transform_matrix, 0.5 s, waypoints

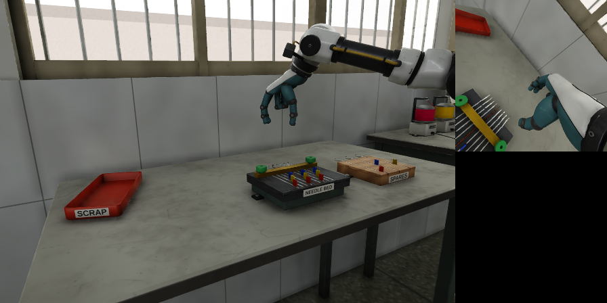R 501 -459 167, 0 1 -100, 96 -29 0, 69, tips 15 4 124, 24 87 125, 6 90 125, -10 40 66, -21 39 60. Base. Camera 247 289 267, 48 -85 -23, -87 -48 -4
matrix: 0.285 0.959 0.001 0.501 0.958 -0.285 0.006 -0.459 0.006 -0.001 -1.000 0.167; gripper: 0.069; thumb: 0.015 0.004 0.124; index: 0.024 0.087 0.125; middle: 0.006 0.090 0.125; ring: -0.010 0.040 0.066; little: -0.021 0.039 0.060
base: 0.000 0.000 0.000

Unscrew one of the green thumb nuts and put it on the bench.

matrix: 0.792 0.610 -0.002 0.494 0.610 -0.792 0.003 -0.341 0.000 -0.004 -1.000 0.135; gripper: 0.045; thumb: 0.015 0.017 0.124; index: 0.024 0.078 0.125; middle: 0.006 0.079 0.125; ring: -0.010 0.041 0.066; little: -0.020 0.038 0.061
